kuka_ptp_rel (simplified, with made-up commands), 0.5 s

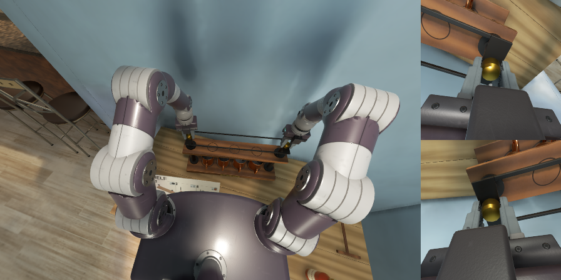R joints 20 19 34 89 0 38 165, 431 -326 318, 0 0 -100, 9 100 0, 29. L joints -5 19 30 96 0 35 -165, 438 154 319, 0 0 -100, -18 98 0, 29. Torso joints 875. Base. Camera 12 6 957, 54 5 -84, 9 -100 0

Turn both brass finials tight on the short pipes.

R: PTP_REL {A1 0.15, A2 0.11, A3 -0.08, A4 -0.11, A5 0.46, A6 0.26, A7 -0.57}
R: GRIP(44.5)
L: PTP_REL {A1 -0.19, A2 -0.20, A3 0.10, A4 0.24, A5 0.07, A6 -0.22, A7 0.06}
L: GRIP(44.4)
